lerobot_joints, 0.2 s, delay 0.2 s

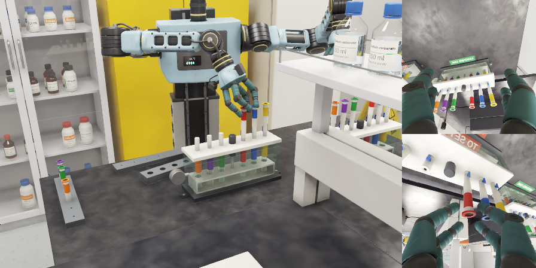R joints 101 22 -94 94 82 -59 -54, 547 54 247, 42 39 -82, -66 75 3, 28, tips 19 -22 131, 19 22 131, -19 18 130, -19 -17 130. L joints 128 107 -95 121 93 -108 -75, 340 462 292, 26 0 -97, 0 100 0, 112, tips 19 66 131, 19 -66 131, -19 -66 131, -19 66 131. Torso joints 687. Base. Camera 1608 -273 615, -91 16 -38, 18 98 -3
{"right_j1.pos": 101.4, "right_j2.pos": 22.2, "right_j3.pos": -94.0, "right_j4.pos": 94.1, "right_j5.pos": 82.0, "right_j6.pos": -59.3, "right_j7.pos": -53.9, "right_grip.pos": 25, "right_thumb_x.pos": 18.7, "right_thumb_y.pos": -22.4, "right_thumb_z.pos": 130.8, "right_index_x.pos": 18.6, "right_index_y.pos": 21.7, "right_index_z.pos": 131.0, "right_middle_x.pos": -18.6, "right_middle_y.pos": 17.7, "right_middle_z.pos": 129.8, "right_ring_x.pos": -18.6, "right_ring_y.pos": -17.5, "right_ring_z.pos": 129.6, "left_j1.pos": 127.6, "left_j2.pos": 107.3, "left_j3.pos": -94.6, "left_j4.pos": 121.2, "left_j5.pos": 93.2, "left_j6.pos": -107.8, "left_j7.pos": -75.2, "left_grip.pos": 100, "left_thumb_x.pos": 18.6, "left_thumb_y.pos": 66.1, "left_thumb_z.pos": 131.0, "left_index_x.pos": 18.6, "left_index_y.pos": -66.1, "left_index_z.pos": 131.0, "left_middle_x.pos": -18.6, "left_middle_y.pos": -66.1, "left_middle_z.pos": 131.0, "left_ring_x.pos": -18.6, "left_ring_y.pos": 66.1, "left_ring_z.pos": 131.0, "t1.pos": 687.0, "forward.pos": 0.0, "left.pos": 0.0, "turn_left.pos": 0.0}

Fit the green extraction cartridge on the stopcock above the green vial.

{"right_j1.pos": 101.3, "right_j2.pos": 22.5, "right_j3.pos": -94.0, "right_j4.pos": 94.4, "right_j5.pos": 82.0, "right_j6.pos": -59.3, "right_j7.pos": -53.9, "right_grip.pos": 24, "right_thumb_x.pos": 18.6, "right_thumb_y.pos": -21.6, "right_thumb_z.pos": 131.0, "right_index_x.pos": 18.6, "right_index_y.pos": 21.4, "right_index_z.pos": 131.1, "right_middle_x.pos": -18.6, "right_middle_y.pos": 20.9, "right_middle_z.pos": 130.5, "right_ring_x.pos": -18.6, "right_ring_y.pos": -20.7, "right_ring_z.pos": 130.3, "left_j1.pos": 127.6, "left_j2.pos": 107.3, "left_j3.pos": -94.6, "left_j4.pos": 121.2, "left_j5.pos": 93.1, "left_j6.pos": -107.8, "left_j7.pos": -75.2, "left_grip.pos": 100, "left_thumb_x.pos": 18.6, "left_thumb_y.pos": 66.1, "left_thumb_z.pos": 131.0, "left_index_x.pos": 18.6, "left_index_y.pos": -66.1, "left_index_z.pos": 131.0, "left_middle_x.pos": -18.6, "left_middle_y.pos": -66.1, "left_middle_z.pos": 131.0, "left_ring_x.pos": -18.6, "left_ring_y.pos": 66.1, "left_ring_z.pos": 131.0, "t1.pos": 687.0, "forward.pos": -0.2, "left.pos": -0.1, "turn_left.pos": 0.0}
